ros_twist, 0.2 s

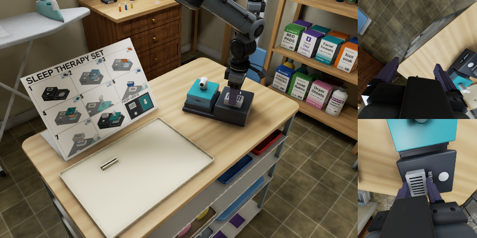R 504 -49 102, 0 0 -100, 24 97 0, 46. L 557 319 226, 0 0 -100, 0 -100 0, 94. Base. Camera 415 -949 742, -10 75 -65, 99 15 1

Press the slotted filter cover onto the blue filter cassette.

right_twist: {linear: {x: 0.000, y: 0.000, z: 0.000}, angular: {x: 0.00, y: 0.00, z: 0.00}}
right_gripper: {position: 0.059}
left_twist: {linear: {x: 0.000, y: 0.000, z: 0.000}, angular: {x: 0.00, y: 0.00, z: 0.00}}
left_gripper: {position: 0.094}
cmd_vel: {linear: {x: 0.000, y: 0.000}, angular: {z: 0.00}}
